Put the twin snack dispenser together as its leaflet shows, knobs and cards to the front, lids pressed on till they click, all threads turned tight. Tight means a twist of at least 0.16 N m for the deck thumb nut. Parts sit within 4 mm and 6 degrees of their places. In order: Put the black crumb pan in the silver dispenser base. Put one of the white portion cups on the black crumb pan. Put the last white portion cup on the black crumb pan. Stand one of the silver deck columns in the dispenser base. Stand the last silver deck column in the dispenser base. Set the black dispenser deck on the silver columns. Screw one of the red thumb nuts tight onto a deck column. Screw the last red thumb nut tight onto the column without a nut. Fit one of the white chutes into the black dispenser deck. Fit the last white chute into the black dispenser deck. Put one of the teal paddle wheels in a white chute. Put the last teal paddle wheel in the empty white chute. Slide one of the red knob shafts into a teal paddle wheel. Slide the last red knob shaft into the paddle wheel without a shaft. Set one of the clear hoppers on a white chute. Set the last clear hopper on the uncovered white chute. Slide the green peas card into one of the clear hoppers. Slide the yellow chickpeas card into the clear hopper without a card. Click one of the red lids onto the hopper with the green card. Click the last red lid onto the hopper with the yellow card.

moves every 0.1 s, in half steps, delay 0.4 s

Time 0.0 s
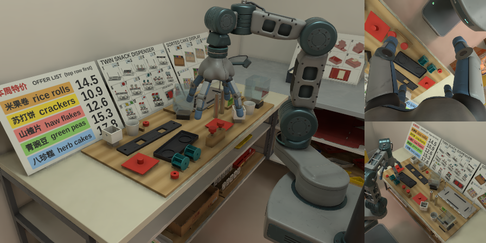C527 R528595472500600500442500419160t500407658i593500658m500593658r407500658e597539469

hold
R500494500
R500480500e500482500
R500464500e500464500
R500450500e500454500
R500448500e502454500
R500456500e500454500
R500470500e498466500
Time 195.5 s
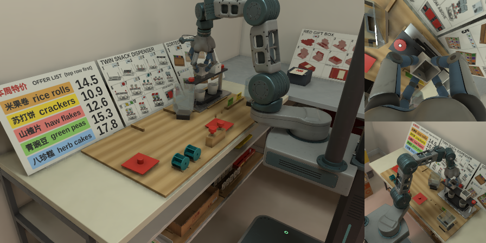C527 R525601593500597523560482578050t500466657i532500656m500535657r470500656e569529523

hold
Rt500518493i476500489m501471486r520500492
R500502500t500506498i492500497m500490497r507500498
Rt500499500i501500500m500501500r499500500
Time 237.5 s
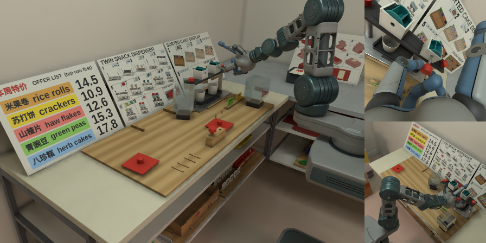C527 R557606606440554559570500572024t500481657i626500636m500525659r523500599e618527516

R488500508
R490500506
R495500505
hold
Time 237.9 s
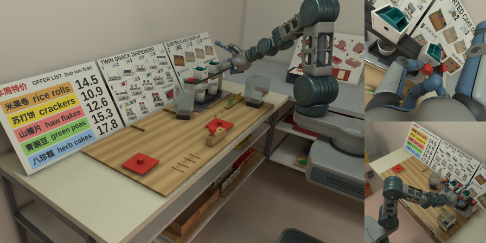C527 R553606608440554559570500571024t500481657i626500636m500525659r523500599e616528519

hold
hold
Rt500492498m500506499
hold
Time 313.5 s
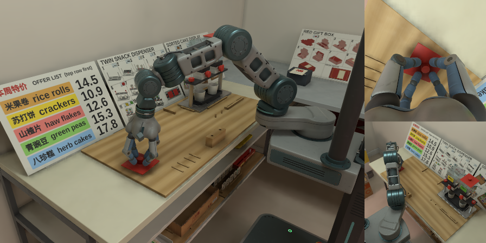C527 R469639460488599500430492571034t500473657i527500658m500527658r473500658e540548484

Rt500511501i489500500m500488500r511500500
Rt500504497i491500495m500491495r509500495
Rt500512491i478500486m500478486r521500486
Rt500520486i467500476m500467476r532500477
Rt500521487i467500477m500467477r533500477
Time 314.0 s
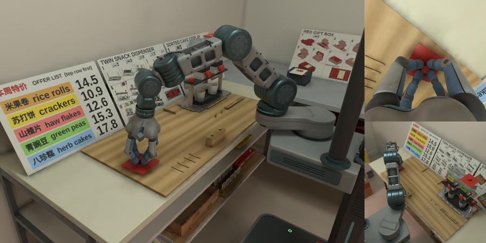C527 R469639460488599500430492571018t500482658i519500659m500519659r482500659e540548484

Ri467500477m500467477
hold
hold
R503476507
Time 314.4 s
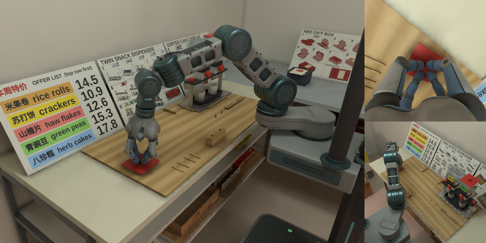C527 R469639460488599500430492571015t500483656i517500657m500517657r483500657e540548484

R506452518
R518434541
R527426563
R535422583500502500500
R540422597
R543424603500502498500
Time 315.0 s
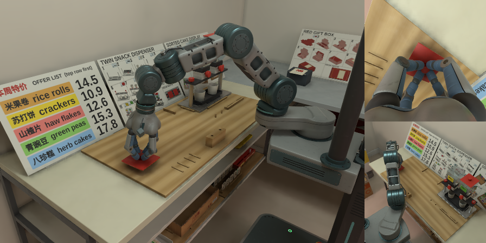C527 R470632462488599500430492571015t500483656i517500657m500517657r483500657e544544487

R545428606
R545432606500502498500
R546432608500504498500
R546432608
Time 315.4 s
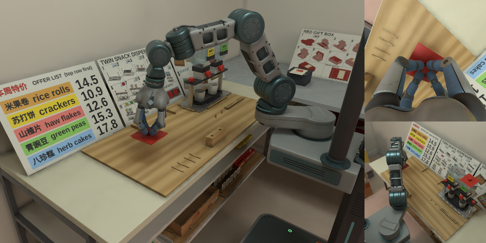C527 R478616480487599500431491572015t500483656i517500657m500517657r483500657e556534500

R546432608500502498500
R544432608500504498500
R544432610
R546434608502502498500
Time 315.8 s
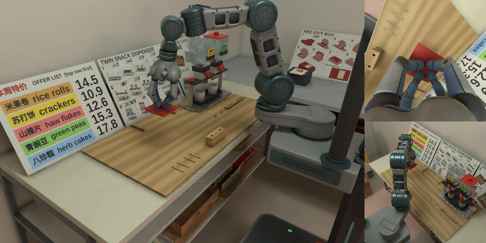C527 R487601503487599500432491573015t500483656i517500657m500517657r483500657e569529512

R546434608502504498500
R544432608504504499500
R544432610505504497500e509500523
R544432608505502497500
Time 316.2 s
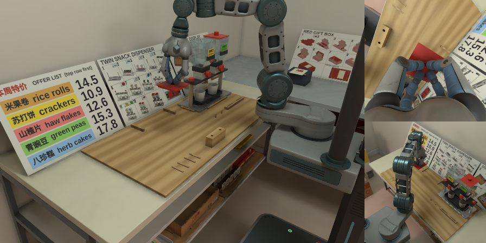C527 R497587526488599500434491574015t500483656i517500657m500517657r483500657e578527521

R544432608502502498500
R545434612500504498500
R545438612500504500500
R545444612501502504500
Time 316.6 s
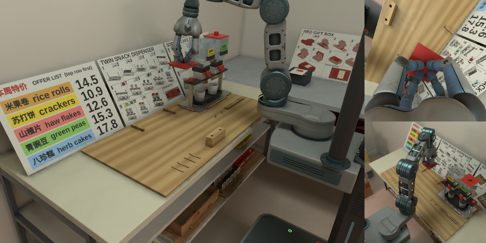C527 R507573548488599503435490576015t500483656i517500657m500517657r483500657e581527528

R547452613504502509500t500519489m500467476
R546474606505502507500
R538498590
R522522560497500497500
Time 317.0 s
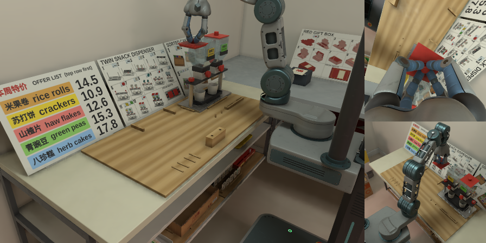C527 R516559571488599504437490577015t500483656i517500657m500517657r483500657e579529540

R510532531492500492500
R504524511493500492500
hold
hold
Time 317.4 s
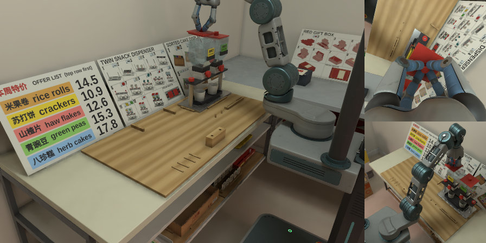C527 R525555592484599505438486577015t500483656i517500657m500517657r483500657e579532550

hold
hold
hold
hold
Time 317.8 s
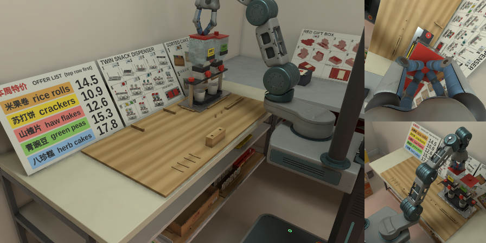C527 R526559594488599501437492577015t500483656i517500657m500517657r483500657e578533552

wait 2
R500502500500498500500
R498506500500494500500
R498508500500492500500i467499476r533499477
R500510500
R500510500
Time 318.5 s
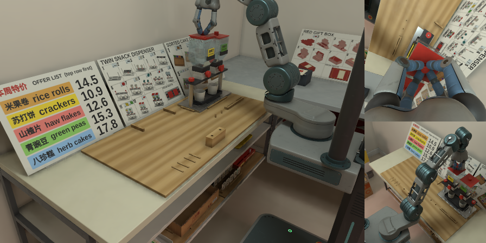C527 R526559594488599501437492577015t500483656i517500657m500517657r483500657e578533552

R500510498
R500510498
R500510500
R500510500
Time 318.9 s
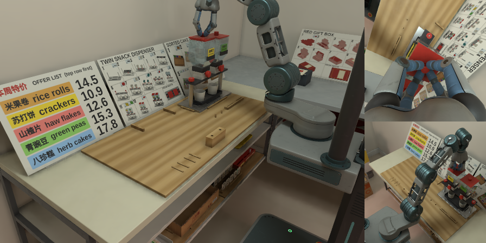C527 R525561594488599501434492575015t500483656i517500657m500517657r483500657e579533552

R500510500
R500514500
R500518502
R498522502
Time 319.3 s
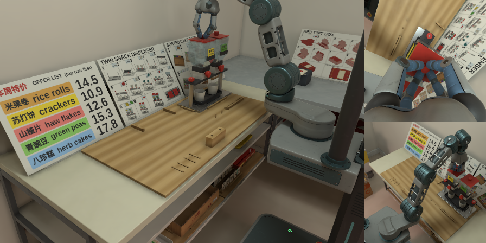C527 R526563594488599501434491575014t500483656i517500657m500517657r483500657e580532551

R498526502t500520488i467500477m500467477
R498526502
R498502502498500500500
hold
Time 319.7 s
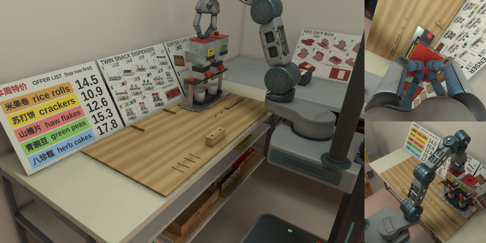C527 R526564594487599502434490575014t500484655i517500656m500517656r484500656e581531550

hold
R500502500
hold
hold
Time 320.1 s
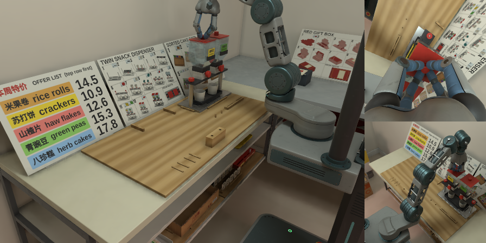C527 R525564594487599501434491575014t500484655i517500656m500517656r484500656e581532550

hold
hold
hold
R500500500
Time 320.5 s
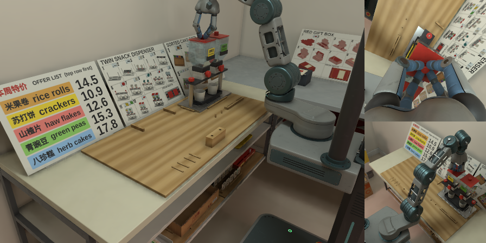C527 R526564594487599501434491575014t500484655i517500656m500517656r484500656e581532550

hold
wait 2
Rt500519489i468500479m500469479r531500479
Rt500509495i484500491m500484491r516500491
Rt500499500i501500500m500501500r499500500
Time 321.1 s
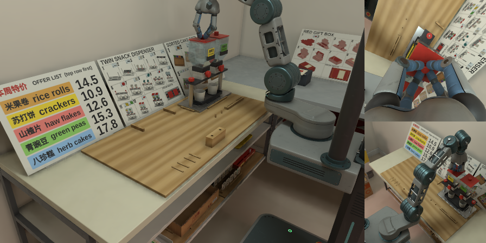C527 R526564594487599501434491575015t500483655i517500657m500517657r483500656e581532550

Rt500498500i502500500m500502500r498500500
Rt500496500i504500500m500504500r496500500
Rt500493501i507500500m500507500r493500500
Rt500491501i508500500m500508500r491500500
Rt500495501i505500500m500505500r494500500
Rt500498501r496500501
R500498500r499500501
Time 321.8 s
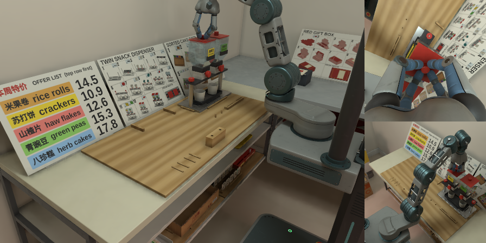C527 R525564594487599501434491575024t500478656i522500657m500521657r479500657e581532550

R500496500500500498500t500503499i492500498m500492498r507500498
Rt500509496i483500493m500484493r517500493
Rt500499501i502500501m500502501r499500501
Rt500496502
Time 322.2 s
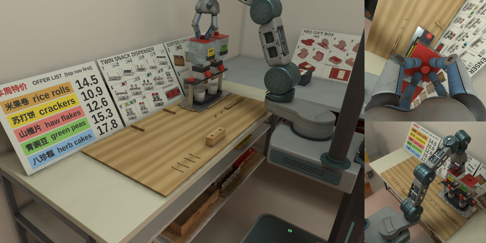C527 R526563594487599501434491575034t500473657i527500657m500526657r473500657e581532550

Ri510500504m500510504r490500504
Ri505500502r495500502
Ri501500500m500501500r498500500
hold
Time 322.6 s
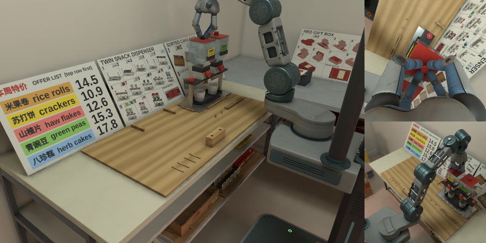C527 R526563594488599501434491575029t500475657i523500656m500523656r477500656e580532551

hold
R504480499
R513462495502500502500
R538458484
R566462471r501500500
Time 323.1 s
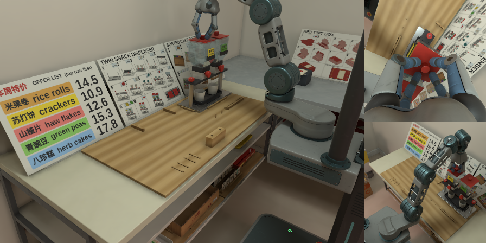C527 R526563594488599501434491575035t500473658i527500657m500527657r473500658e580532551

R589466460500500498500
R600472452503500497500
R606480447503502495500
R604488447
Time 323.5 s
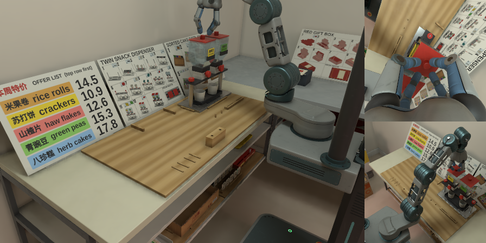C527 R531556592487599502434490575035t500473658i527500657m500527657r473500658e585530548

R589496450499500496500
R573502455497500495500
R555506465495500493500
R538506476492500490500
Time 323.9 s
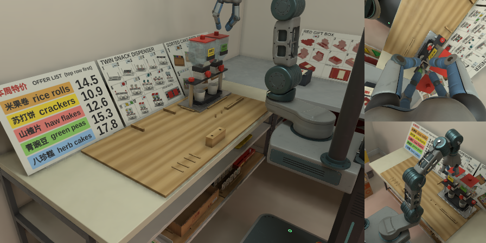C527 R552551582489599504435489575035t500473658i527500657m500527657r473500657e604526535

R517504487
hold
hold
hold
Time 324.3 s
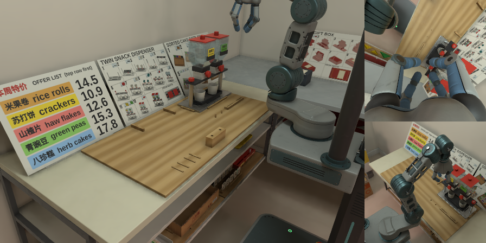C527 R567551573492600503434493575035t500473658i527500657m500527657r473500657e613527528

hold
hold
hold
hold
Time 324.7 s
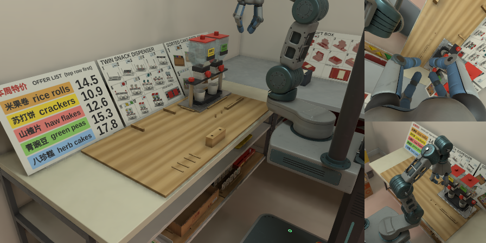C527 R568552572494600501434496575035t500473658i527500657m500527657r473500657e613527528

hold
hold
R502500500
hold
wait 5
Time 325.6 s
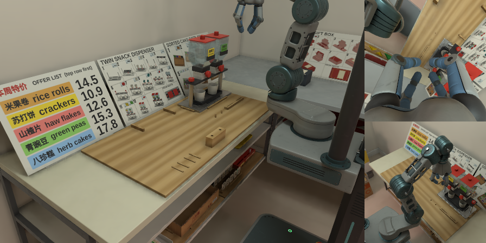C527 R568552572494600501434496575035t500473658i527500657m500527657r473500657e613527528

hold
hold
hold
hold
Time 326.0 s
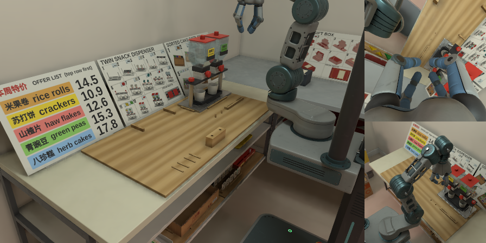C527 R568552572494600501434496575035t500473658i527500657m500527657r473500657e613527528

done
